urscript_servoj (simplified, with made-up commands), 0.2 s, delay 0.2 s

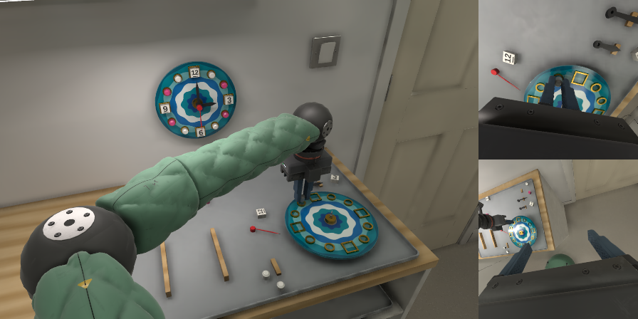R joints 6 102 16 121 105 -81 46, 596 -506 351, 36 10 -93, -17 -97 -17, 110. L joints 90 11 -93 85 -90 87 -117, 789 -169 59, 0 0 -100, -19 -98 0, 14. Torso joints 609. Camera 329 244 583, 73 -38 -57, -47 -88 -2
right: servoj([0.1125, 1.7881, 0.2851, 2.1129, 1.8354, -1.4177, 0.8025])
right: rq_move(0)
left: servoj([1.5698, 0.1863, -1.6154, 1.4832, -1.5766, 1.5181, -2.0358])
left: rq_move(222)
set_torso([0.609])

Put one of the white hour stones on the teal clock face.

right: servoj([0.1137, 1.7876, 0.2850, 2.1137, 1.8351, -1.4185, 0.8031])
left: servoj([1.5662, 0.1871, -1.6173, 1.4862, -1.5788, 1.5152, -2.0344])
left: rq_move(255)
